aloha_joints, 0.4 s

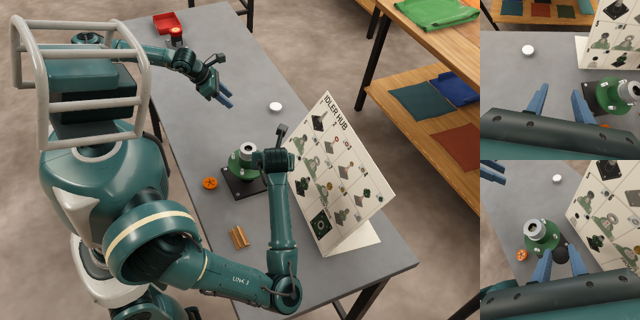R joints 47 27 -45 117 -124 84 6, 457 -22 205, 34 53 -78, 85 -53 0, 30. L joints 61 77 -67 119 -110 50 19, 488 287 191, 57 -28 -77, -44 -90 0, 44. Torso joints 471. Base. Camera -2 -623 1108, 33 55 -77, 87 -49 1
[1.067, 1.348, -1.166, 2.083, -1.919, 0.879, 0.338, 0.40, 0.816, 0.479, -0.780, 2.045, -2.162, 1.468, 0.113, 0.27, 0.471, 0.000, 0.000, 0.000]

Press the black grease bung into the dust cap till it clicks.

[1.068, 1.348, -1.165, 2.084, -1.918, 0.880, 0.338, 0.40, 0.843, 0.301, -0.906, 2.000, -2.282, 1.474, 0.190, 0.00, 0.470, 0.000, 0.000, 0.000]
